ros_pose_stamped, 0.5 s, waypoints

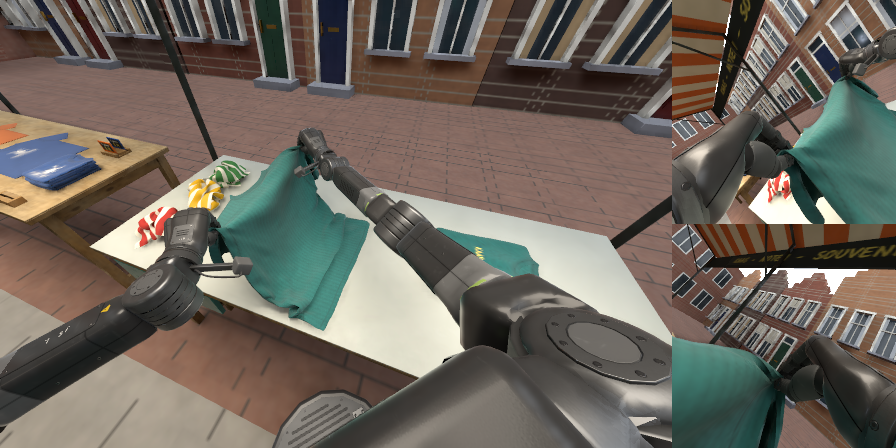R 829 -242 1098, 84 7 -53, 53 5 85, 0, tips 15 38 125, 21 50 126, 4 47 126, -12 47 122, -28 49 110. L 512 74 1100, 66 -11 -75, -74 12 -67, 0, tips 14 -38 125, 22 -51 126, 3 -50 125, -12 -47 122, -28 -49 109. Base. Head -25 45. Camera 75 -28 1475, 64 -30 -71, -42 -91 1
right_pose: {position: {x: 0.8294, y: -0.2423, z: 1.0984}, orientation: {x: 0.591, y: 0.647, z: 0.355, w: 0.327}}
right_gripper: {position: 0.0000}
right_thumb: {thumb_x: 0.0149, thumb_y: 0.0383, thumb_z: 0.1249}
right_index: {index_x: 0.0206, index_y: 0.0501, index_z: 0.1256}
right_middle: {middle_x: 0.0040, middle_y: 0.0472, middle_z: 0.1258}
right_ring: {ring_x: -0.0123, ring_y: 0.0469, ring_z: 0.1219}
right_little: {little_x: -0.0279, little_y: 0.0488, little_z: 0.1096}
left_pose: {position: {x: 0.5123, y: 0.0745, z: 1.1004}, orientation: {x: -0.603, y: 0.714, z: -0.273, w: 0.229}}
left_gripper: {position: 0.0000}
left_thumb: {thumb_x: 0.0144, thumb_y: -0.0384, thumb_z: 0.1247}
left_index: {index_x: 0.0221, index_y: -0.0506, index_z: 0.1258}
left_middle: {middle_x: 0.0032, middle_y: -0.0498, middle_z: 0.1246}
left_ring: {ring_x: -0.0122, ring_y: -0.0468, ring_z: 0.1216}
left_little: {little_x: -0.0279, little_y: -0.0491, little_z: 0.1094}
base: {forward: 0.0000, left: 0.0000, turn_left: 0.000}
head: {pan: -0.436, tilt: 0.785}

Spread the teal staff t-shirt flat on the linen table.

right_pose: {position: {x: 0.8239, y: -0.2472, z: 1.1006}, orientation: {x: 0.587, y: 0.647, z: 0.359, w: 0.328}}
right_gripper: {position: 0.0004}
right_thumb: {thumb_x: 0.0192, thumb_y: 0.0715, thumb_z: 0.1086}
right_index: {index_x: 0.0191, index_y: 0.0306, index_z: 0.1164}
right_middle: {middle_x: 0.0045, middle_y: 0.0384, middle_z: 0.1199}
right_ring: {ring_x: -0.0122, ring_y: 0.0477, ring_z: 0.1219}
right_little: {little_x: -0.0280, little_y: 0.0491, little_z: 0.1096}
left_pose: {position: {x: 0.5079, y: 0.0685, z: 1.1029}, orientation: {x: -0.600, y: 0.714, z: -0.278, w: 0.231}}
left_thumb: {thumb_x: 0.0190, thumb_y: -0.0708, thumb_z: 0.1083}
left_index: {index_x: 0.0193, index_y: -0.0305, index_z: 0.1167}
left_middle: {middle_x: 0.0046, middle_y: -0.0415, middle_z: 0.1200}
left_ring: {ring_x: -0.0122, ring_y: -0.0474, ring_z: 0.1216}
left_little: {little_x: -0.0278, little_y: -0.0491, little_z: 0.1094}
base: {forward: 0.0019, left: 0.0019, turn_left: 0.000}
head: {pan: -0.425, tilt: 0.781}
